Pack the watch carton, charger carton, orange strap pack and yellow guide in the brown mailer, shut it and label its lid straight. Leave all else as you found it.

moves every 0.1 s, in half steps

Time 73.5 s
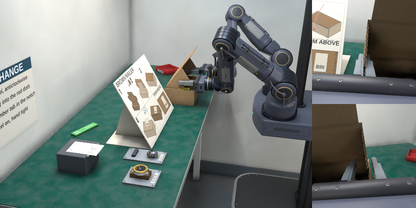C523 R543672754404505526526501596042e608603779 L530672704403505524524499597002e574605648

hold
hold
hold
R519496494
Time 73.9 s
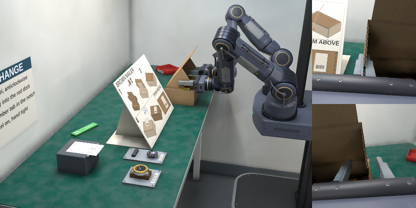C523 R543673754404505526526501596057e608603779 L530672704403504524524499597002e574605648

R545496488
R559494489503500497500
R558490499508498494500
R529486527516494491500
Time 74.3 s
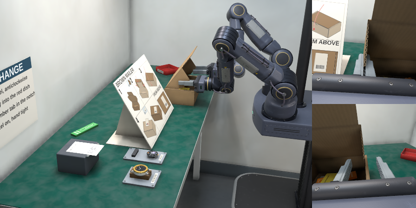C523 R554671753403507525525496597057e610601778 L530672704403504524524499597002e574605648

R491484561524492485500
R465482579529492483500
R460480581530490481500e582454519
R461480584530490481500
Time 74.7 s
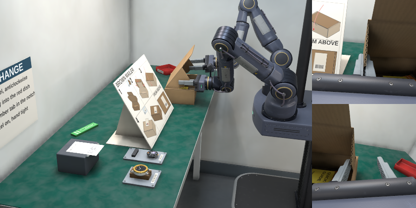C523 R547667765402514516512475596062e625591784 L530672706402505521521500598003e574606649

R463476593533494480500
R466470590533498480500
R503500497499502502500 L501498498500500500500
R508506494494506504500 L502498494
